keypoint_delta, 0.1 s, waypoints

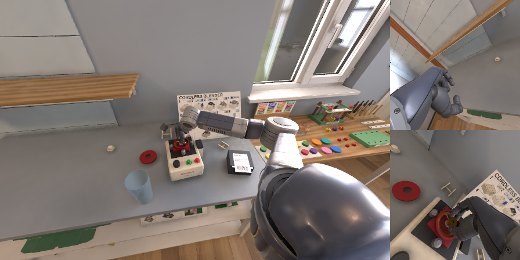R -73 506 534, 0 100 0, -38 0 93, 17, tips 14 30 124, 25 62 126, 6 62 125, -10 41 58, -21 40 52. L -510 322 118, -21 94 26, 57 34 -75, 15, tips 17 -25 106, 17 -68 108, 6 -44 74, -10 -40 66, -21 -39 59. Base. Head -33 39. Camera 655, 0 64 77, 100 0 0

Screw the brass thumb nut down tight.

R499500501485500511515500488t503517494i498490497m500491496r500500500l500501499 L500500499497498504503501498i500500500m500500500r500499499l500500499 B500500500
